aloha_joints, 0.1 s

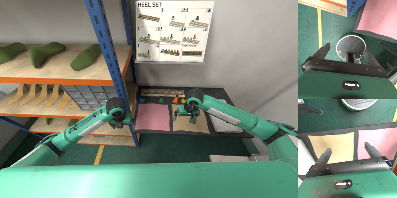R joints 42 51 -57 124 -117 100 -117, 444 -234 156, 0 0 -100, 0 100 0, 110. L joints 31 33 -50 129 51 -115 69, 398 144 155, 0 0 -100, 0 -100 0, 110. Torso joints 743. Base. Camera 131 -4 730, 65 -1 -76, -2 -100 0
[0.549, 0.583, -0.874, 2.251, 0.888, -2.013, 1.205, 1.00, 0.739, 0.888, -0.998, 2.170, -2.046, 1.738, -2.049, 1.00, 0.743, 0.000, 0.000, 0.000]

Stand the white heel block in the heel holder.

[0.548, 0.583, -0.874, 2.252, 0.888, -2.013, 1.206, 1.00, 0.739, 0.888, -0.998, 2.171, -2.046, 1.738, -2.048, 1.00, 0.743, 0.012, -0.045, 0.109]
